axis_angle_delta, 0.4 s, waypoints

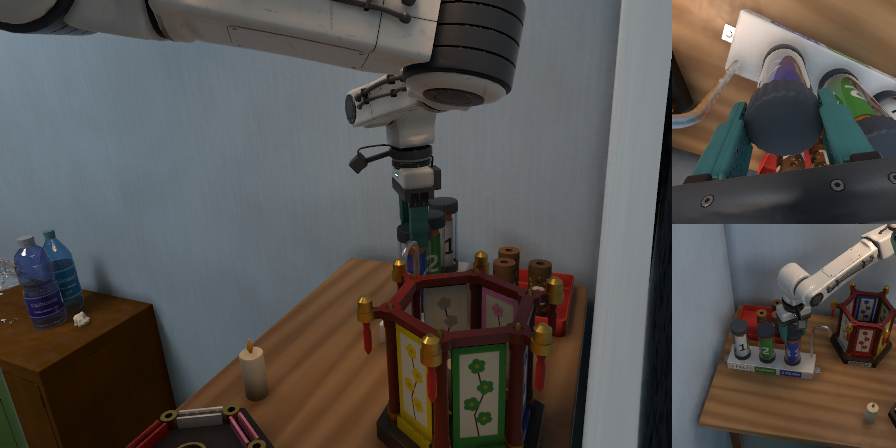R 576 423 182, 0 0 -100, -38 92 0, 56. Base. Camera 701 -395 490, -29 90 -32, 96 28 -9

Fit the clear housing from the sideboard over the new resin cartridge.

position: 0.0 0.0 -0.2; rotation: -0.05 0.04 -1.00 0.2; gripper: 6.7
base: 0.0 0.0 0.0
